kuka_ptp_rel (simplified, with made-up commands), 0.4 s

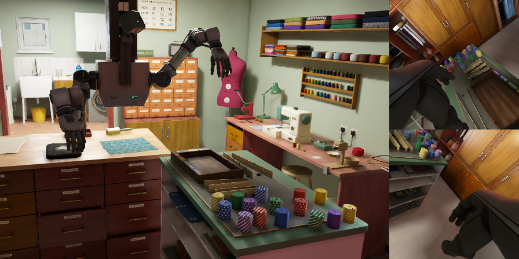R joints 48 9 89 24 -101 -16, 651 -289 1105, 2 1 -100, 92 39 2, 36, tips 15 20 125, 23 71 126, 5 72 125, -13 72 122, -34 77 109. L joints 18 138 119 125 -51 25, 416 414 1378, 0 0 -100, -100 0 0, 96, tips 15 12 123, 26 -105 124, 5 -106 125, -16 -106 122, -40 -102 103. Torso joints 803. Base. Camera 2136 -340 1545, -91 34 -24, 34 94 3

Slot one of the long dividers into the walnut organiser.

R: PTP_REL {A1 0.24, A2 -0.09, A3 -0.34, A4 -0.21, A5 -0.24, A6 0.16}
R: GRIP(20.7)
R: SET_thumb({thumb_x 0.0, thumb_y 4.6, thumb_z 0.1})
R: SET_index({index_x -0.8, index_y -3.6, index_z 0.1})
R: SET_middle({middle_x 0.0, middle_y -3.3, middle_z 0.1})
R: SET_ring({ring_x -0.1, ring_y -2.8, ring_z 0.0})
R: SET_little({little_x 1.3, little_y -6.3, little_z -0.2})
